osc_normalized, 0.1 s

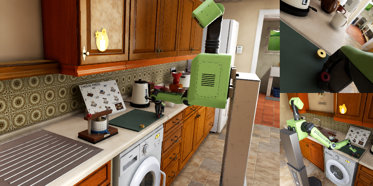R 457 -595 26, 0 0 -100, -11 -99 0, 18, tips 15 29 124, 24 62 125, 6 61 125, -10 40 60. Base. Camera -39 1105 605, 36 -91 -22, -93 -37 4

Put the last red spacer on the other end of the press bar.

[0.002, 0.001, 0.022, 0.001, 0.000, -0.014, 0.94, 0.000, 0.009, -0.003, 0.000, 0.000, 0.000, 0.000, 0.000, 0.000, 0.000, 0.004, -0.006, 0.000, 0.000, 0.000]
